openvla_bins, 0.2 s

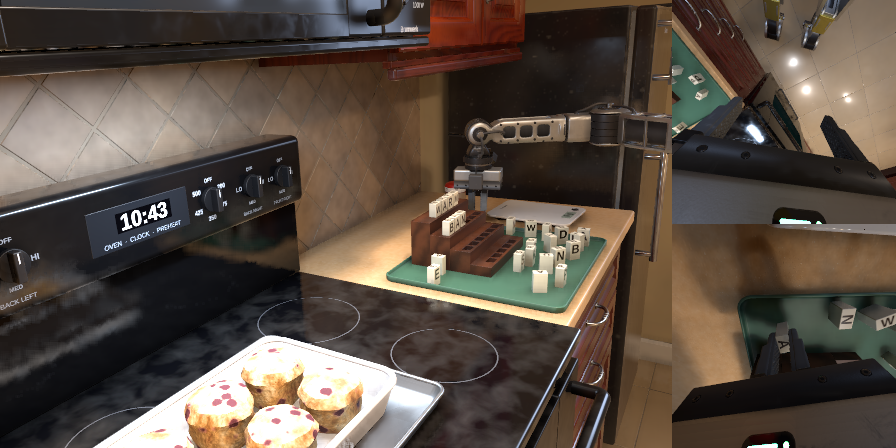R 354 -21 1439, 6 96 29, 93 6 -37, 15. L 557 -76 798, 6 95 29, 25 27 -93, 110. Camera 470, -6 -95 -29

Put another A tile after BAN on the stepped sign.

131 113 120 127 108 122 0 128 128 128 128 128 128 255
